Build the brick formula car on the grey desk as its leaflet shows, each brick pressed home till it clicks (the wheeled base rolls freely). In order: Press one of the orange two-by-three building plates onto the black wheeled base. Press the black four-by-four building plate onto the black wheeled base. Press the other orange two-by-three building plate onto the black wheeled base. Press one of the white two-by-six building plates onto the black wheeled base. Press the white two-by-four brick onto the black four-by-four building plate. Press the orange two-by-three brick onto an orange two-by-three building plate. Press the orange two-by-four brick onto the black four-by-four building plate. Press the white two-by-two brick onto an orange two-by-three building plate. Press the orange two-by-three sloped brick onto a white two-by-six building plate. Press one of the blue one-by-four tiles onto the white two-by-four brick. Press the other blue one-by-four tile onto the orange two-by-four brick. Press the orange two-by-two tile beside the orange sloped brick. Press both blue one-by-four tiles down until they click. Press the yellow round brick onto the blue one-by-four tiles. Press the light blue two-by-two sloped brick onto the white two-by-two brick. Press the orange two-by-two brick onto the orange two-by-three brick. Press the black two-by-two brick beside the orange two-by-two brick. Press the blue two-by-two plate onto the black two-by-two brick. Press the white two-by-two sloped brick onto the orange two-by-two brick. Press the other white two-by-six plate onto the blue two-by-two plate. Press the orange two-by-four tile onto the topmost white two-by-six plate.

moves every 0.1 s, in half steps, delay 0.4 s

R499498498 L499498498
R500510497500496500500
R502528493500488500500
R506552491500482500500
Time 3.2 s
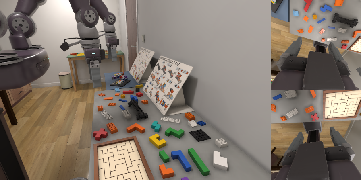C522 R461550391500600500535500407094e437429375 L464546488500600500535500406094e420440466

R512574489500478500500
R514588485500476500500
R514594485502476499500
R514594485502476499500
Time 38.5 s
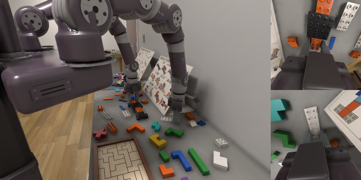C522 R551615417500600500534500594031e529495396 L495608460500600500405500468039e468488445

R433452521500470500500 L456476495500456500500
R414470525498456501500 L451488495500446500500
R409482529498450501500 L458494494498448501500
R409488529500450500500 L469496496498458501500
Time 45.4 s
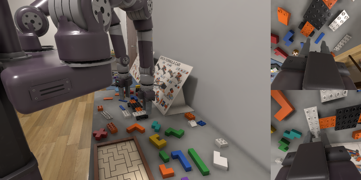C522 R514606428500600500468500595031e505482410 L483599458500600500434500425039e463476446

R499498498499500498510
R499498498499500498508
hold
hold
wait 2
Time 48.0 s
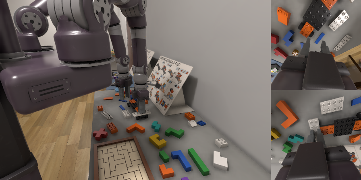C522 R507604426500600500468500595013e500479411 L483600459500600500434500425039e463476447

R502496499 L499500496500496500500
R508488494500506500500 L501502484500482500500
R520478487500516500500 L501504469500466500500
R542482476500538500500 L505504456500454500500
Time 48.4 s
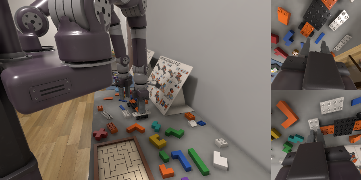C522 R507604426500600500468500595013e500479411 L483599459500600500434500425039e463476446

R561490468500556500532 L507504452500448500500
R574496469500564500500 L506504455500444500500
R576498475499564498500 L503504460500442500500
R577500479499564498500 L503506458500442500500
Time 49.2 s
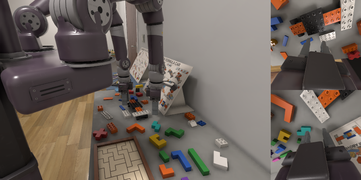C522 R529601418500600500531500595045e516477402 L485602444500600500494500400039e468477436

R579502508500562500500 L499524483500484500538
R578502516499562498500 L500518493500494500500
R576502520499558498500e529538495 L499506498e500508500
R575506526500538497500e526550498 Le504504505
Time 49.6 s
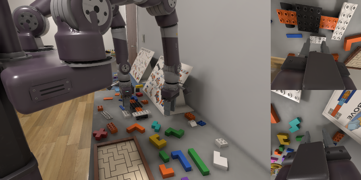C522 R547602417500600500572500569045e525481396 L485605435500600500531500405039e472479431

R569512528500514497500
R549518521
R524520512502500499500
R506516505 L497500500
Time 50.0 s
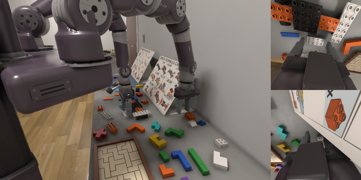C522 R564603422499600500594501535045e532490394 L486608434500600500534500406077e473482430

R500506503
hold
hold
hold
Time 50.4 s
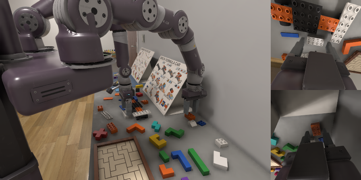C522 R572607425499600500594501533045e533501393 L486608434500600500534500406077e473482430

hold
hold
R496498501 L496498501
hold
R496496501
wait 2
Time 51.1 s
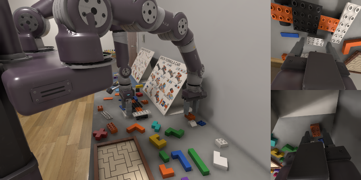C522 R572607425500600500594500534045e533501393 L486608434500600500534500406077e473482430

L498504501
L498512501
L498518501
L497522500
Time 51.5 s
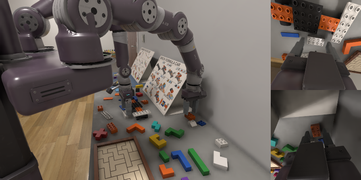C522 R571607425500600500594500534045e533501393 L486608434500600500534500406077e473482430

L497518500
L499514498
L499508498
L497502500
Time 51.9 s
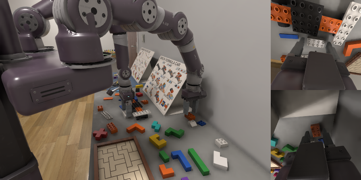C522 R571607425500600500594500534045e533501393 L486612434500600500534500406077e474486431

hold
L497500500500500500460
L497500500500500500460
L498498501500500500460
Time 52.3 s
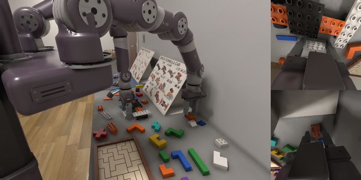C522 R571607425500600500594500534045e533501393 L486614434500600500534500406077e474488430

L498498501500500500490
L497498500500500500490
L497498500500500500490
L499498498
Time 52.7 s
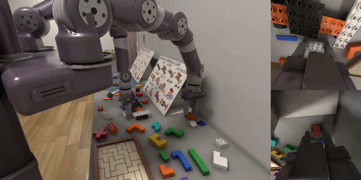C522 R571607425500600500594500534045e533501393 L486614434500600500534500406062e474488431

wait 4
L497482500
L497462500
L498456501500494500500
L500456503500486500500
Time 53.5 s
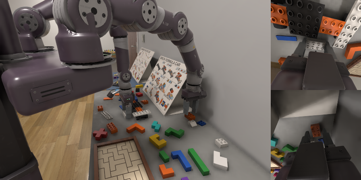C522 R571607425500600500594500534045e533501393 L486614434500600500534500406062e474488430

L503460508500466500500
R497498500 L508468514500448500500
L513476520500438500500
L515482524500436500500
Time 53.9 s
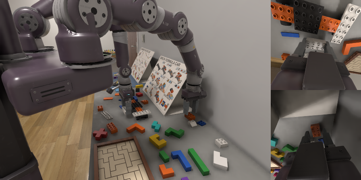C522 R571607425500600500594500534045e533501393 L486606434500600500539500408062e473480430

L518486527500436500500
L519490525500436500500
L513494520500438500500
L511496517502438499500
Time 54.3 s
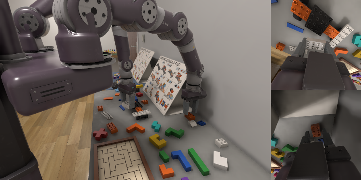C522 R571607425500600500594500534045e533501393 L489600438500600500574500433062e471475432

L513496520502438499500
L517498525500438500500
L519500528500436500500
L518504527502440499500
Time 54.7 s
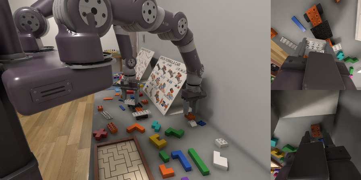C522 R571607425500600500594500534045e533501393 L493599443500600500597500476062e471475435

L511514517502460499500
L506520508500480497500
L502514503
L500504503
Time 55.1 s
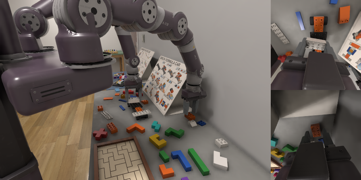C522 R571607425500600500594500534045e533501393 L497599449499600500597501523062e471478438

L497500500500500500500
hold
hold
hold
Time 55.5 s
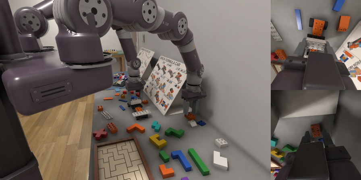C522 R571607425500600500594500534045e533501393 L498603451500600500595500532062e471481439

R499504498 L494500505
R499510498 L492500509
R499516498 L493500508
R496520498 L497500502
R496518498
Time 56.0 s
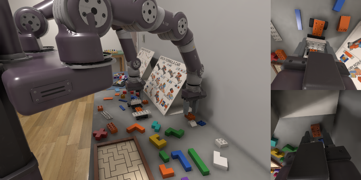C522 R571607425500600500594500534045e533502393 L498603451500600500595500532062e471482439

R497514500
R500506500
R497502500
hold
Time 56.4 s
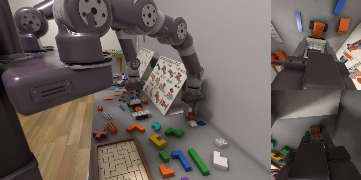C522 R571612425500600500594500534045e533507393 L497603452500600500595500532062e471482440

hold
hold
hold
hold
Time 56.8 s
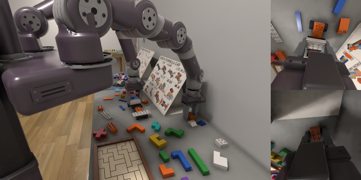C522 R572614425500600500594500534045e532508393 L497603452500600500595500532062e471482440

hold
R499498498499500498460 L498500501
R499498498499500498460
R497498500500500500469 L497502500
L497502500
L498502501
L498502501
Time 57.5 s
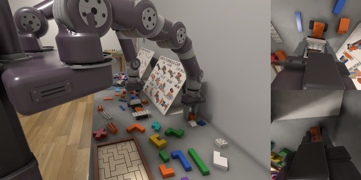C522 R572614425500600500594500534030e532508393 L497603452500600500595500532062e471482440

L497510500
L495516496500500500500
L492526496
L490532497
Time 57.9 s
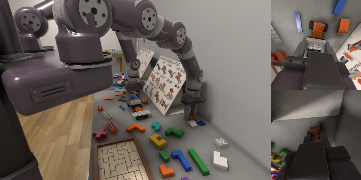C522 R572614425500600500594500534030e532509393 L497604452500600500595500532062e471483440

R498498501 L490530497
L490526497
L494516499
L496504501
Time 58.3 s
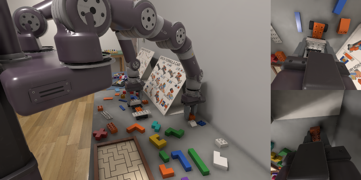C522 R571613425500600500594500534030e532509393 L497605452501600500595499532062e471484440

L497502500
hold
L499500498
hold
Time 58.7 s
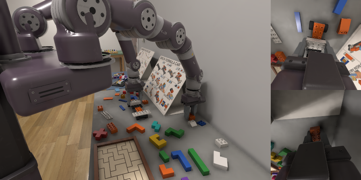C522 R571614425500600500594500534030e532509393 L497605452500600500595500532062e471484440

hold
hold
hold
L497500500500500500510
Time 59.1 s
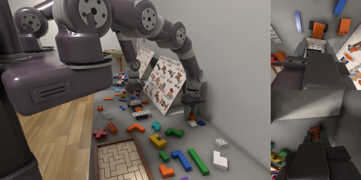C522 R571614425500600500594500534030e532508393 L497605452500600500595500532062e471484440

L497500500500500500508
hold
hold
hold
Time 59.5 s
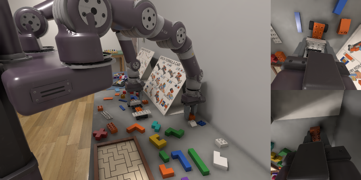C522 R571614425500600500594500534030e532508393 L497605452500600500595500532062e471484440

hold
R497478500 L499480498
R493456498 L496458498500502500500
R469444486 L481434495500512500500
R439448473 L462424489500526500500
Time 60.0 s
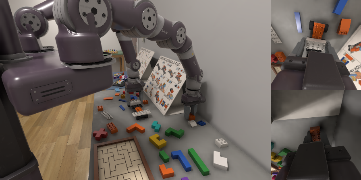C522 R572614425500600500594500534030e532508393 L497605452500600500595500532070e471484440

R415458467 L434440480500540500500
R401474465 L408466472500550500500
R393484471 L399486469498552501500
R391488479 L399496469500554503500
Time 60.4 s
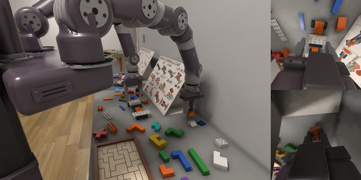C522 R566604422501600501594499534030e532491394 L494592451500600500597500523070e468471439

R393488491 L397500467500554503500
R391488502 L396502466498554501500
R392488517 L400510468500552500500
R397488533498502501500 L411518472500552500500
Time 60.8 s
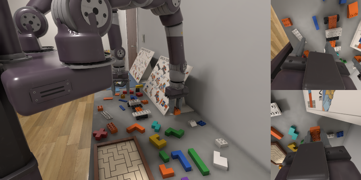C522 R543599416501600500594499533030e524478397 L473588445500600500599500484070e461462439

R405488550 L437526480501548502500
R414490565 L467530490501538502500
R426490578 L486520495500522500500
R437490588 Le531512521
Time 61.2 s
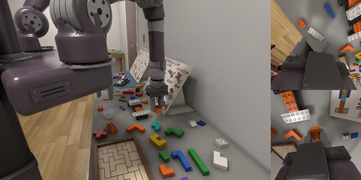C522 R520597420501600500594499533030e510472405 L452590438501600500584499446070e455463440

R446492594 Le531504517
R454494598 Le524504512
R462496599
R469502594503502500500
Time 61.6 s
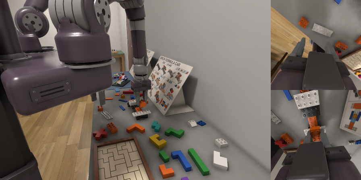C522 R504595436501600499594500533030e495472413 L448594437500600500572499431070e456468442

R481512567
R491520537 Le521506511
R495516516 Le521506511
R498508504
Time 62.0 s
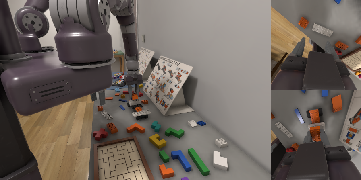C522 R495594458500600499595500532030e487480419 L447594436500600500573500431070e456468442

hold
hold
hold
hold
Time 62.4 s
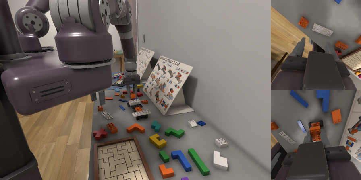C522 R494597463500600500595500532030e486486420 L448594437500600500573500431070e458468444

hold
hold
R503498498 L502498496
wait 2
L500500497
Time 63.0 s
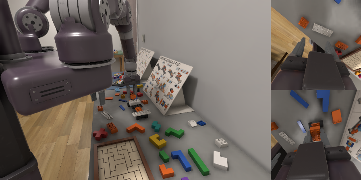C522 R494598463500600500595500532030e486486420 L447594437500600500573500431070e458468444

hold
hold
R500500500
R498502501
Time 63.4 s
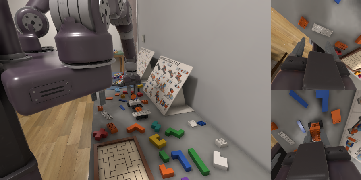C522 R494598463500600500595500532030e486486420 L448594436500600500573500431070e458468443

R498510501
R500518500
R500520497
R501514494
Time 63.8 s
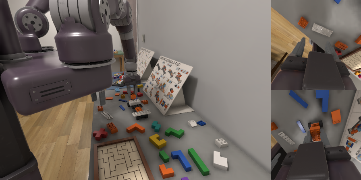C522 R494598463500600500595500532030e486487420 L448595436500600500573500431070e458469443

R499508496
hold
R500500497
hold
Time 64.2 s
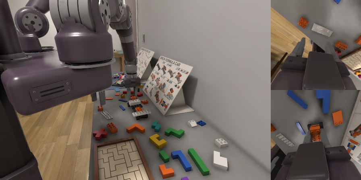C522 R494602463500600500595500532030e486491420 L448595436500600500573500431070e458469443

hold
hold
hold
hold
R499498498
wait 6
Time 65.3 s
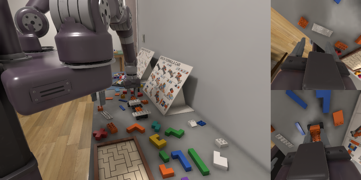C522 R494603463500600500595500532030e486491420 L448595436500600500573500431070e458469443

hold
R500500497
R500502497
hold
R498504497
R499510496
R500516493
R499526488
R499534488
R497530490
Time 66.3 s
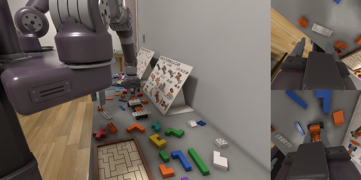C522 R494603463500600500595500532030e486492420 L448594436500600500573500431070e458469443

R499528488
R500516493
R499504496 L501498502
R499500498
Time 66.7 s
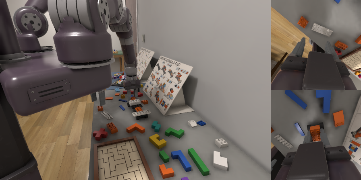C522 R494604463500600501595500532030e486493420 L448594436500600500573500431070e458469443

hold
hold
hold
hold
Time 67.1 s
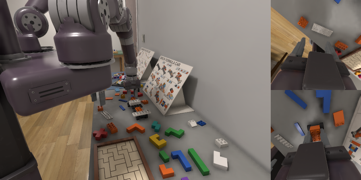C522 R494604463500600501595500532030e486492420 L448595436500600500573500431070e458469443

hold
hold
hold
R500500497498500501510
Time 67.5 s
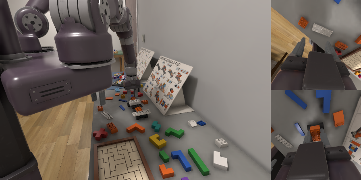C522 R494604463500600500595500532030e486492420 L448594436500600500573500431070e458468443

R500500497498500501508
hold
hold
R499498498
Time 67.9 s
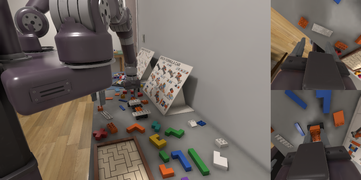C522 R494604463500600500595500532030e486492420 L448594436500600500573500431070e458468443

hold
hold
hold
hold
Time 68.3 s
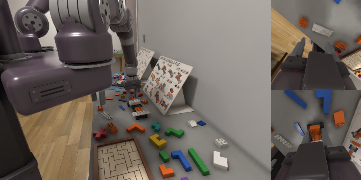C522 R495604463500600500595500532038e486493420 L448594436500600500573500431070e458468443

R500478497
R505458494
R527456472500510500500
R552466446500522500500 L501500494
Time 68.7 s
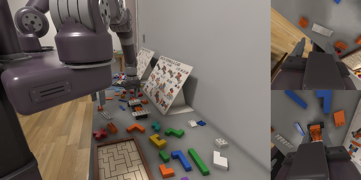C522 R494604463500600500595500532038e486493420 L448594436500600500573500431070e458468443

R570480430500532500500 L511502482501506502500
R578492424499538498506 L523506465501512502500
R578498421499540498500 L538512441500516500500
R578498421500540500500 L548518424499518498500
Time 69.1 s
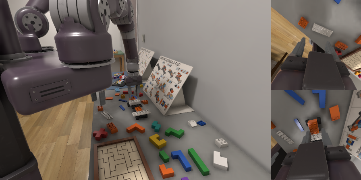C522 R500596457500600500597500524038e491482418 L448595436500600500573499431070e458469443

R577498419500542500500 L553520414499520498500
R577500419499542498500 L556520412500520500500
R576500422499540498500 L554522416500520500500
R578500424499540498500 L548526424499518498500
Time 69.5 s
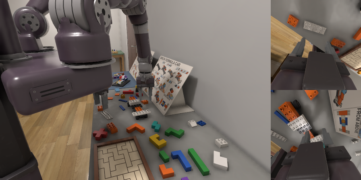C522 R517595441500600500600500495044e504476411 L455598425500600500564500423070e467471428

R578500424499542498500e565496456 L533530447496512498500e505514464
R578498424499542498500e536498475 L517530472497506500506e514532479
R576500425497540500500 L507520490
R576500422500540500500 L500508497
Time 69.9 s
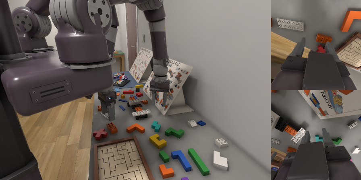C522 R535596423500600501593501464044e518474401 L467603406499600501552501415070e473476406

R579498422499542498500
R578500424499542498500
R576500425499542498500
R576498422499542498500
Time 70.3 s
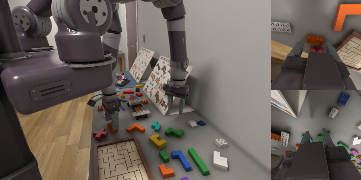C522 R552596407499600500578501437044e531474389 L470608403499600500550501413076e475481403

R576500422499540498500
R576506425499540498500
R571522431499542498500
R561538441499538498500
